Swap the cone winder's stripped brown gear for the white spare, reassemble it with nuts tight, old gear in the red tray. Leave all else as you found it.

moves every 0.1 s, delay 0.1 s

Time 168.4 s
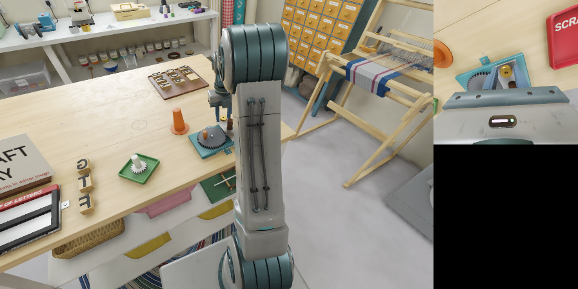C547 R505631406500600500599500513035e511536330 E477547

R499502502500558500500
R500501501500558500500
R500501501500559500500
R499501501500559500500
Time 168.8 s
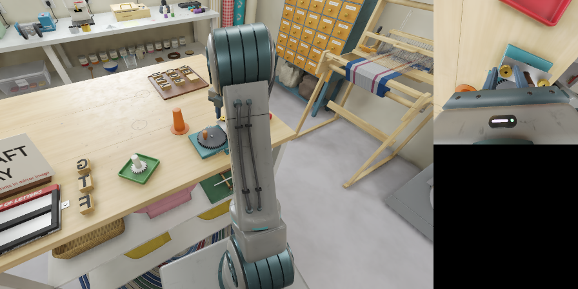C547 R505632406500600500577500436035e506537330 E477547

R499502501500559500500
R500501501500559500500
R500501501500559500500
R500501501500559499500
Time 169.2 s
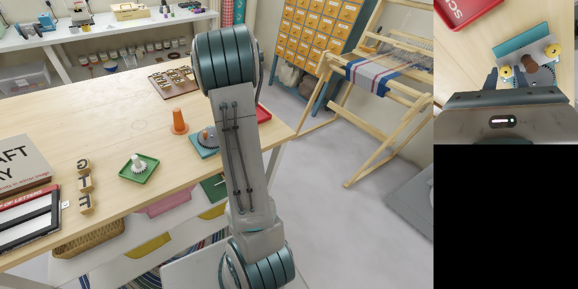C547 R505632406500600500504500400035e500538329 E477547

R500502502500559499500
R499502502500558500500
R500501501500555500500e494496490
R500501501500537500500
